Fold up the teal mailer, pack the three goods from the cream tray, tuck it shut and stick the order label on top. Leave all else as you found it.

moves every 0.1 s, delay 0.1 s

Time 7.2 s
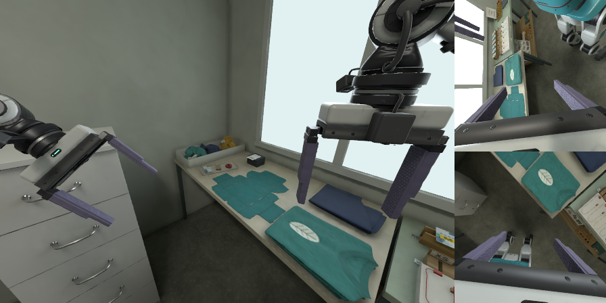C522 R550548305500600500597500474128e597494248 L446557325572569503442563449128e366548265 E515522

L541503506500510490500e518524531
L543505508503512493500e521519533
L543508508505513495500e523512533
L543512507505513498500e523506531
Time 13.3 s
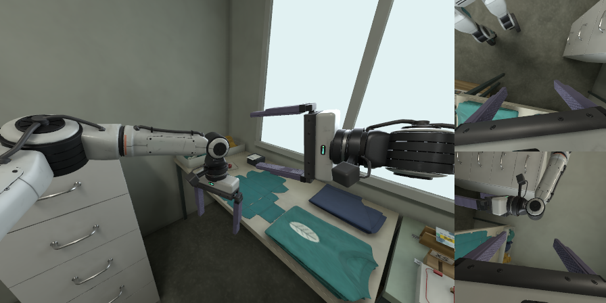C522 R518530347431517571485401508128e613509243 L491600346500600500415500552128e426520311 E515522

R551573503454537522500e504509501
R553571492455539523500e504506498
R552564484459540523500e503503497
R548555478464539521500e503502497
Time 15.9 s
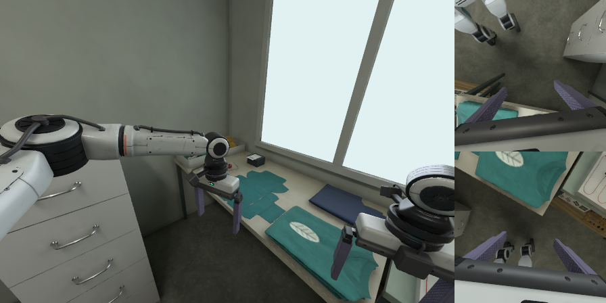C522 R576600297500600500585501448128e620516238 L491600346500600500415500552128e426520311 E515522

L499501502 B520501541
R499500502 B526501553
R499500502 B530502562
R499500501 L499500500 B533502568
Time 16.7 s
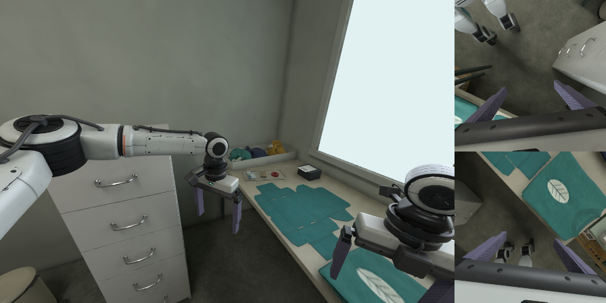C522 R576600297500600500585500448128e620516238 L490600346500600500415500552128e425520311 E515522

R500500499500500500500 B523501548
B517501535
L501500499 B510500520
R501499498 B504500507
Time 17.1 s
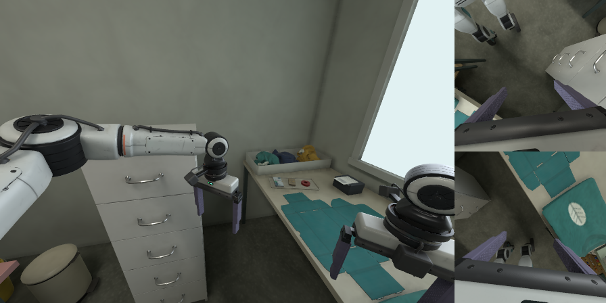C522 R576600297500600500585500448128e620516238 L490600346500600500415500552128e425520310 E515522

L502499499 B506500500
B515500497
B526500497
B535500497
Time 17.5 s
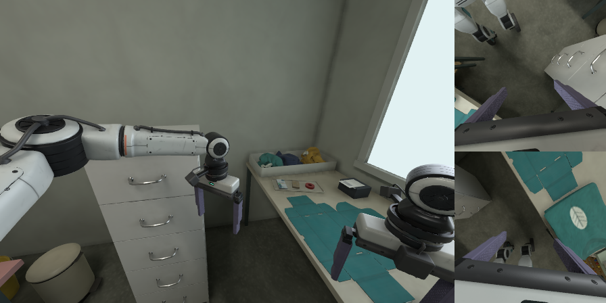C522 R576600298500600500585500448128e620516240 L491600346500600500415500552128e426520313 E515522

L500501501 B543500497
B550500496
B556500495
B560500495
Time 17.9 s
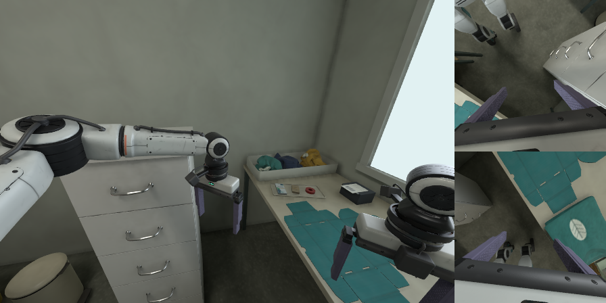C522 R576600297500600500585500448128e620516239 L491600346500600500415500552128e426520311 E515522

B564500495
B567499494
B569499494
B569500494
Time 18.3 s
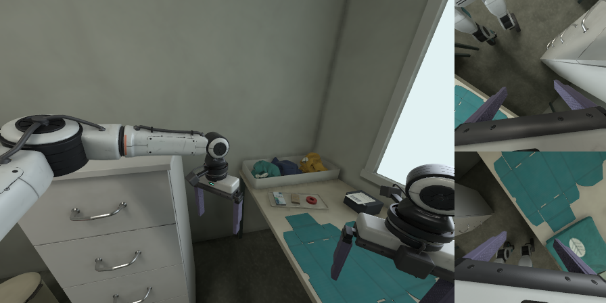C522 R576600297500600500585500448128e621516242 L491600346500600500415500552128e427520315 E515522

B567500494
B565500494
B561499495
B556499496
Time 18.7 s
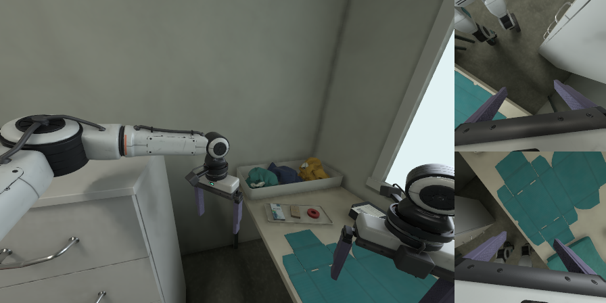C522 R576600297500600500585500448128e620516238 L491600346500600500415500552128e426520311 E515522

B550500496
B543500496
B535500497
B527500498
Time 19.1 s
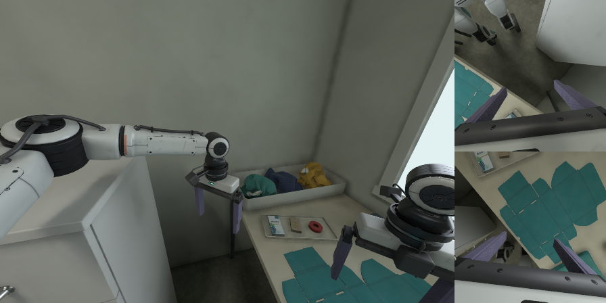C522 R576600297500600500585500448128e620516238 L491600346500600500415500552128e426520311 E515522

B518500498
B508500499
B502500496
B500500487
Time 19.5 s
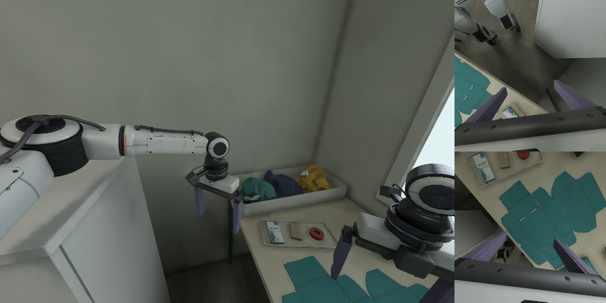C522 R576600297500600500585500448128e620516238 L491600346500600500415500552128e426520310 E515522

B502500475
R502501500 B504500464
R502501500500501500500 B505500454
L501500500 B505500444
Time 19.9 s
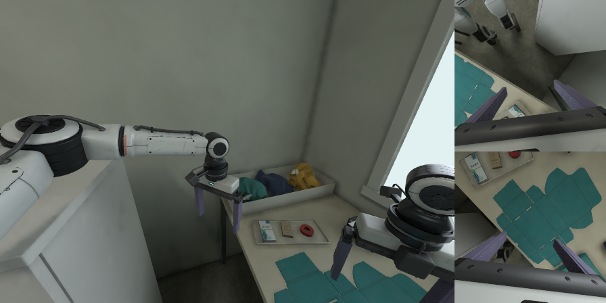C522 R576600297500600500585500448128e620516238 L491600346500600500415500552128e426520311 E515522

B506500436
L502500500 B506499430
B507499426
R501500499 B507500424
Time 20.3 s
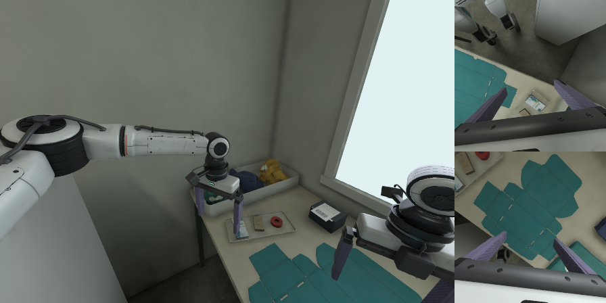C522 R576600297500600500585500447128e620516238 L491600346500600500415500552128e426520311 E515522

B507500423
B507499424
B507499426
R500500500 B506500431
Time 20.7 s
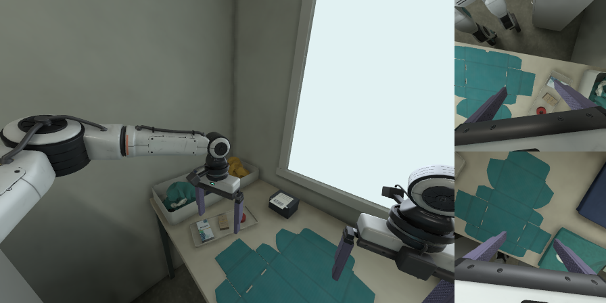C522 R577600297500600500585500447128e620516238 L491600346500600500415500552128e426520311 E515522

B505500438
B505500446
B504500454
R499500501 L499500500 B503500465
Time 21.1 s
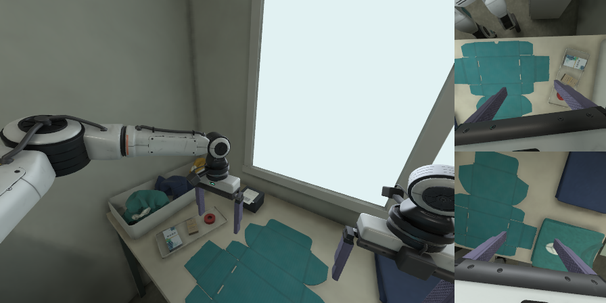C522 R576600297500600500585500447128e620516238 L491600346500600500415500552128e426520311 E515522

B502500476
B501500488
R499500501 L499500500
hold
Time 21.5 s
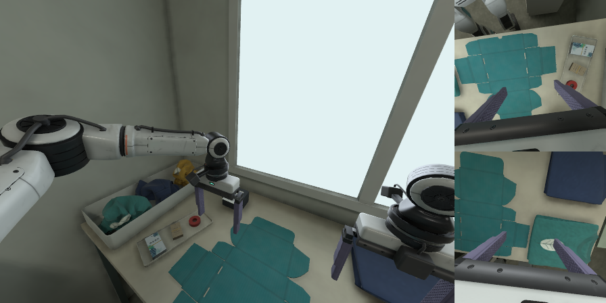C522 R576600297500600500585500447128e620516238 L491600346500600500415500552128e426520311 E515522

hold
hold
hold
E497511
E490536
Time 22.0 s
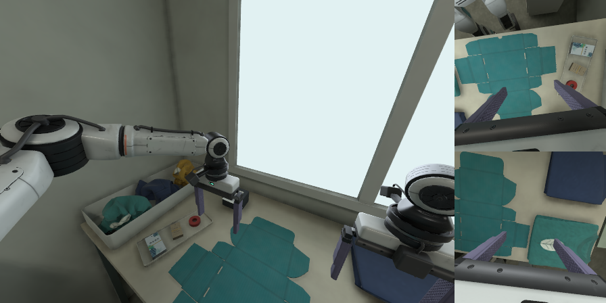C522 R576600297500600500585500447128e620516238 L491600346500600500415500552128e426520311 E515522

E481567
E474589
E473591
E479570
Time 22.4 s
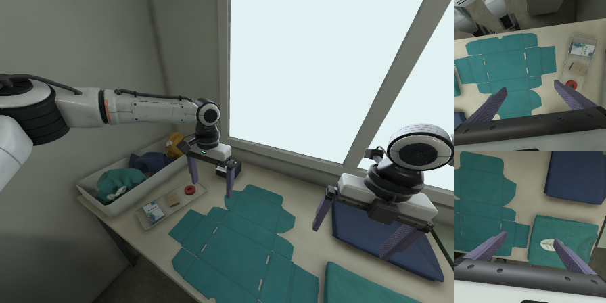C535 R571595304500600500588500453128e619511247 L483595347500600500412500547128e420515308 E511535

hold
hold
hold
hold
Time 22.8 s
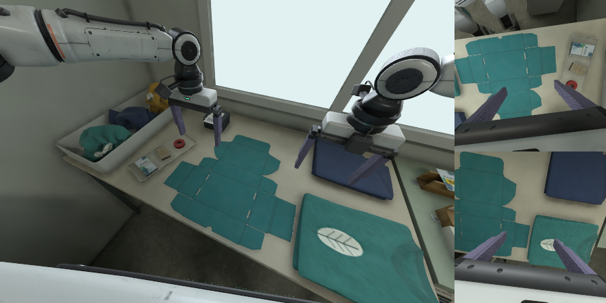C548 R566590311500600500591500459128e617506259 L475590348500600500408500540128e415510304 E507548

hold
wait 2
R491520508500500501460 L498520507500500499460
R483539515501500502460 L496540514499500498460
R480548519501500502460 L494550518499501498460
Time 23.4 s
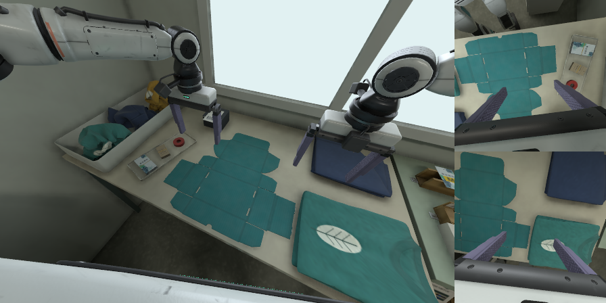C549 R564593313499600500591501459128e616507262 L475593349501600500408501540128e415512306 E507549

R480547519501501502500e482517528 L495548518499501498460e506526508
R480546517502501502500e481518527 L496547516500501498460e508526507
R480546518502500502460e481522525 L496547516500500498460e509529507
R480547518502500503460 L496547516500500498478e510530505
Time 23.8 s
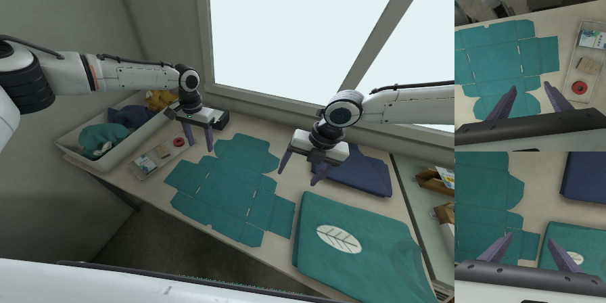C549 R557611320497600501591503459096e609515274 L473612356503600498409504541075e418525309 E507549

R481546517502501502474e485536519 L496546516500501498500e512533503
R485543513501501502500 L497542512500501498500e513529503
R490539509 L498538508
R495532506 L499530504
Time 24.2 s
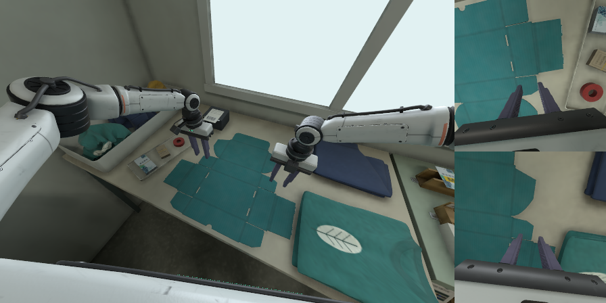C549 R548634327494600502590507458042e601529283 L471634363506600496410507542042e423539310 E507549

R498525502 L499524501
R499514500 L500512501
R500505500501500500500
hold
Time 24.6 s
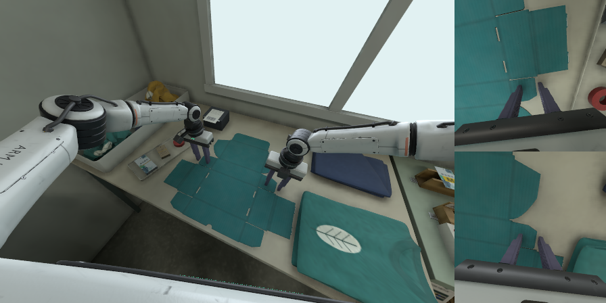C549 R546644329493600503590507458042e598536286 L471644364507600497410507542042e427546311 E507549

hold
L495503503
R499504501 L490501505
R491503504 L491501505
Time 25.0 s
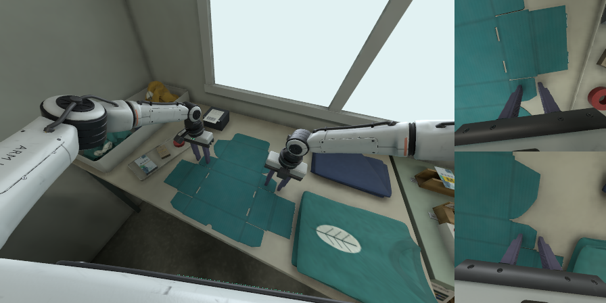C549 R546644329494600503590507458042e598536286 L470644364507600497410507542041e427546311 E507549

R483501508 L498501502
R479500510 L504500499
R485500507 L507500497
R491498505 L508498497
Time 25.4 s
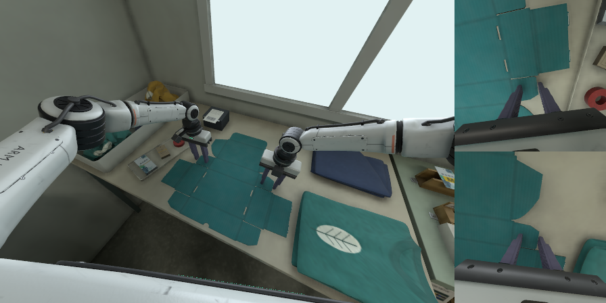C549 R542644331495600502591506458043e594537288 L469644365506600497409507542043e426545310 E507549

R490494505 L510494496
R488489505502500503500 L513489494499501497500
R486483505 L515485493498501496500
R484480507502500505507 L518484491498501495506
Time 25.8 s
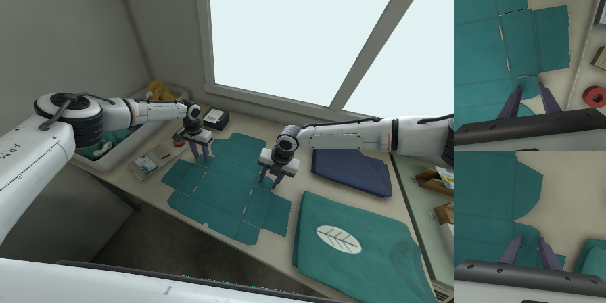C549 R541643331496600502591505458045e593536288 L469642365505600498409505542046e425544310 E507549

R483482508503500506500e502491499 L519486491497501495500e497498500
R488491506504500508500e508494496 L514494493496501493500e498498500
R494500502504499509500e515502492 L507504496496501492500
R500506500504499509500e521505488 L501510499496501491500
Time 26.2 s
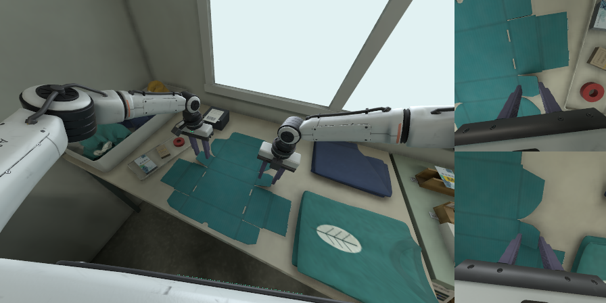C549 R539636333493600503590508458046e594532288 L471635365507600497409508541045e424540311 E507549

R505509498504500509500 L497512501495500490500
R511509495505500510500 L492511504495500489500
R515508493505500510500 L487510505495500490510
R508507496503500508500 L493507503497500493500
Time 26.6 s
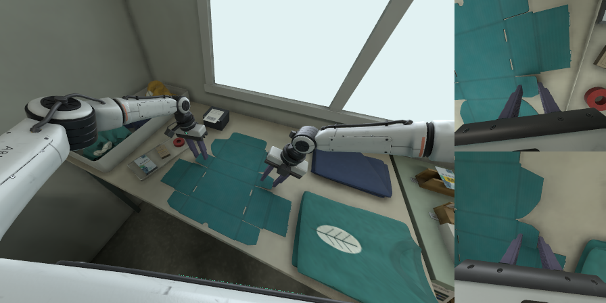C549 R541639331482598508589519459042e604536282 L469639365518598492411520541042e422546309 E507549

R495506502502500506500 L505506497498500495500
R489503505 L511503495
R488498505 L512498495
R487491506499500498500 L511492495501500501489
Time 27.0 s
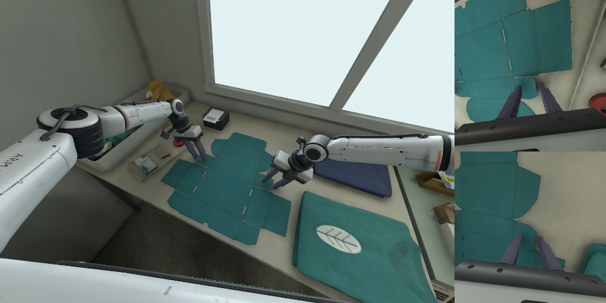C549 R543642331472595513586531460043e608539278 L468642365528595487414531540046e422550309 E507549

R487483506499500496500 L512484495502500503500
R482477509498500495500e479483516 L518478492502500506500e497490501
R476476511497500493500 L526478488502501507500e507475504
R474481512497500492500 L526482489503501508500
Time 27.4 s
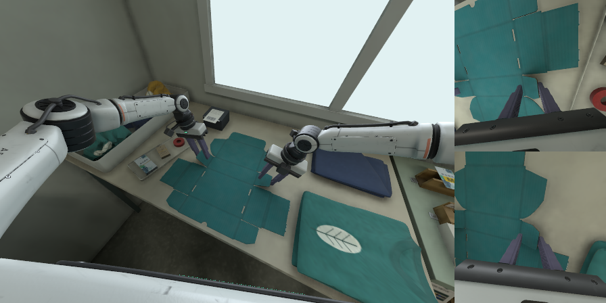C549 R537635333478597510588524459043e602535283 L473635363522597490412524540042e420546310 E507549

R471484513498500494500 L527484487502500506500
R469493515501500501500 L532494484499500499500
R467505515503500508500 L534505485497500492500
R472522513505500512500 L529522487494500488500
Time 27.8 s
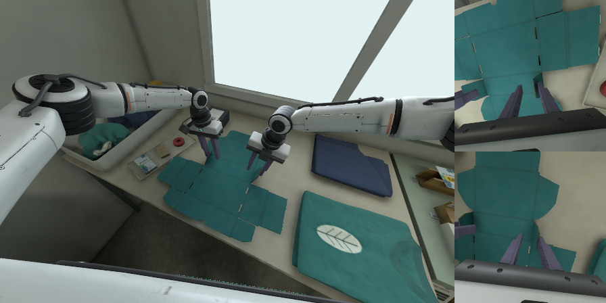C549 R525629339485599507590517459042e588531291 L485629357515599493411517541042e426537311 E507549

R479532510507500513500e502526498 L521532491494500487500e503530497
R489527505505500509500 L511527495496500491500e503522497
R497514502 L504513498
R501504500 L501505500
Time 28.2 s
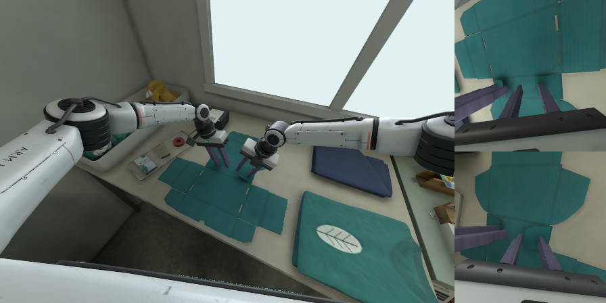C549 R516639343470594514586533461042e587541291 L494639353530594486414533539042e428547310 E507549

R502498499499500500500 L499501500500500500500
R508484497497500495500 L494486502502500505500
R514469494495500490500 L486471506504500510500
R521468490495500488500 L478469510506500512500
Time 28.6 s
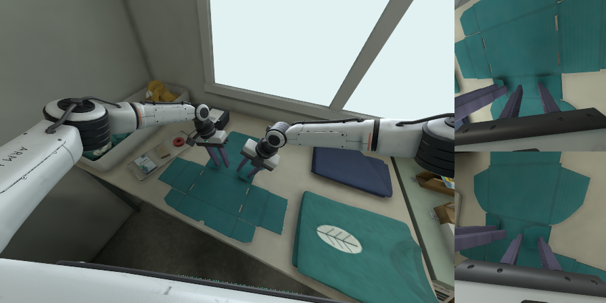C549 R516639343470594513586533461042e588540290 L494638353530594486414533539041e427545310 E507549

R527478487495500487500e500473499 L471478513506500512500
R532481486495500489500 L467481515505500510500
R531480483496500492500 L466479513503500508500e491479498
R520487470497500495500 L465486495501500505500
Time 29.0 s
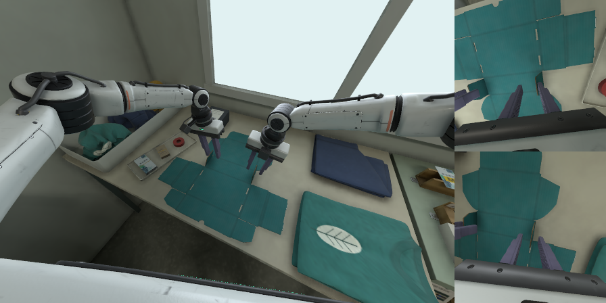C549 R528626337489599506590513459042e589528290 L482626359512599495410512542042e425535311 E507549

R506495458 L465494477
R498500453 L465501468
R496502454e510490492 L467502466
R493505455 L471504464
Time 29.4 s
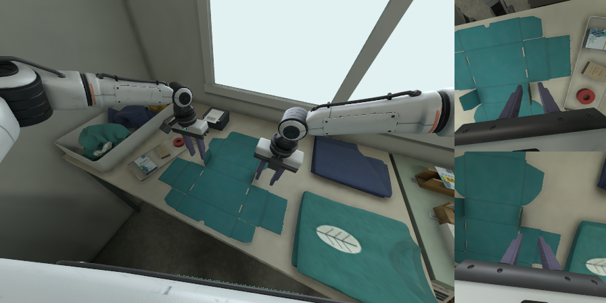C549 R533623321493600504591508458042e596523285 L467623352507600497409508542042e410528307 E507549

R489507456 L474506463e468494482
R486508456 L476509461e470496481
R484510456 L478510460
R484513459 L479514461e471510479
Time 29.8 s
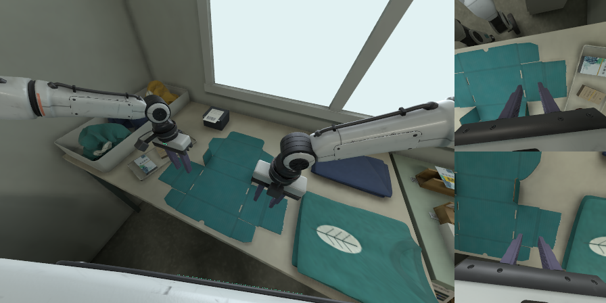C549 R528625302493600504591508458042e596520285 L455625336507600497409508542042e394526298 E507549

R486517463 L481517465e476514481
R489525470 L485525472
R491530478 L490529479
R495520488 L495520488e495514496
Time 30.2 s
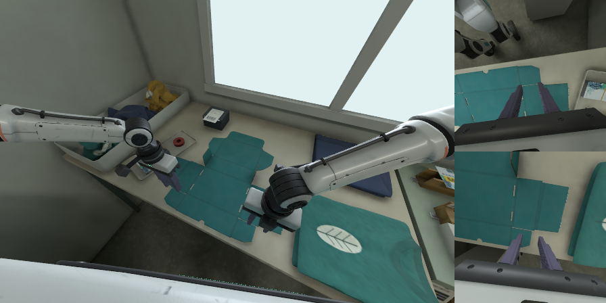C549 R523631287493600504591508458042e591526289 L447631322507600497409508542042e384530290 E507549

L498507496e496507497
R500500500
hold
hold
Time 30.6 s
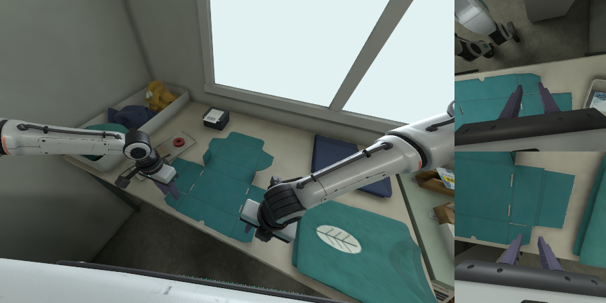C549 R521638283493600503591508458042e588531290 L445638318507600497409508542042e382534289 E507549

hold
L493500504
R500501500 L487501508
R500509501 L491509506
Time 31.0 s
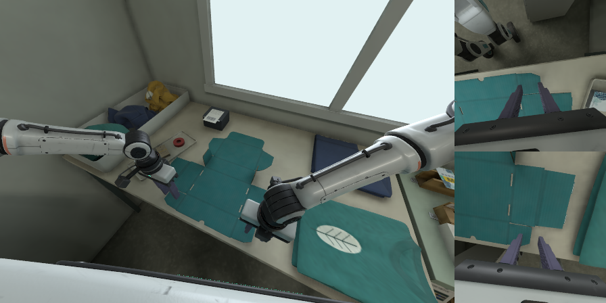C549 R521638283493600503591508458042e588531290 L444638318507600496409508542042e382534289 E507549

R499517502 L498516501
R499514502e497509502 L502514499
R500507500e498504501 L503508499501500500500
R499503501e499500501 L508503496
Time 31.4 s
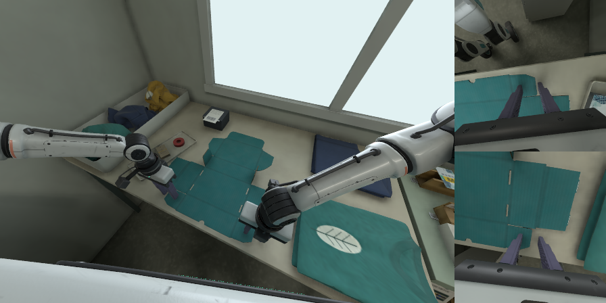C549 R520643283493600503591507458042e587534291 L442643320507600496409508542042e382536289 E507549

R496501502e497499502 L515501493
R493501504500500501500e495500502 L517501493
R491500504 L514500494
R491498504 L510498495
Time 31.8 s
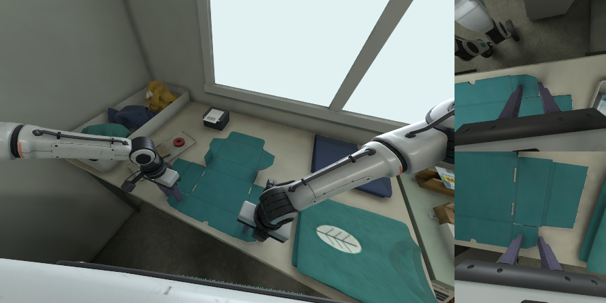C549 R520644284494600503591507458043e586534292 L446644318507600497409507542043e385537291 E507549

R490495504 L510495495
R488489506 L512489494
R486484508502500504500 L514485493498502496500e500492501
R484482509503500505506 L516484492498502495506
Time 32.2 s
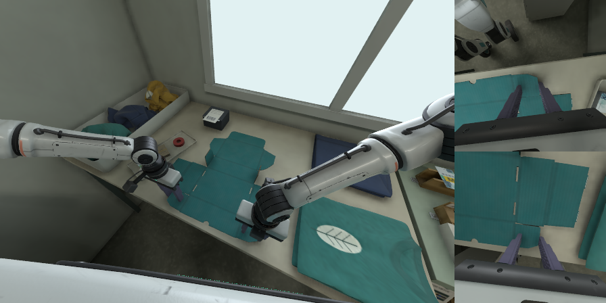C549 R519642284496600501591504458046e584533292 L447641317504600498409505541046e385536292 E507549

R483483510504501507500 L517486491497501494500
R488491508504501508500 L512494493496501492500
R494500505505500509500 L505503496496501491500
R501508502505500510500 L499510499495501490500
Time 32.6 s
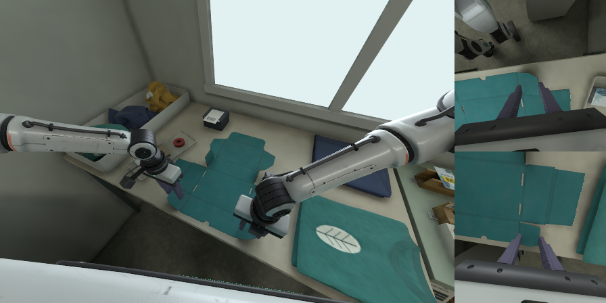C549 R517636285493600502591507458045e585530292 L449636317506600498409507541045e384534291 E507549

R506510499505500510500 L494512501495501490500
R512510497505500510500e539519480 L489512504495501490500
R514508494504501510500e544523472 L486509506495500490510e489508488
R506507496503500508500e529520479 L493506503497500492500
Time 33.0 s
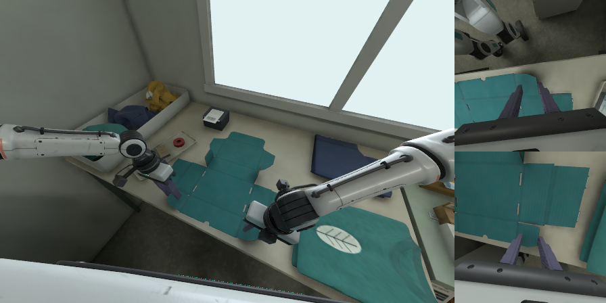C549 R520639284480598509589522459042e598535285 L446639318520598491412522541042e379537286 E507549

R496505502503500505500e509513492 L505505498498500495490
R489503505e496505504 L510504495
R487498506e490501508 L512498495
R487491507499500499500e486494510 L513492495501500501500
